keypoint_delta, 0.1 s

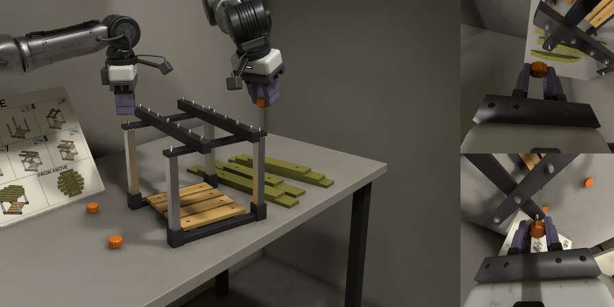R -245 320 1186, 0 100 0, 7 0 -100, 27. L 72 273 1096, 24 93 28, -77 1 64, 26. Base. Camera 1317, 0 35 94, 100 1 0

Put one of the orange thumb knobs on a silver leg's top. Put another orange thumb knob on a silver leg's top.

R500500500501500491499500509 L512519513462500499465500539 B500500500
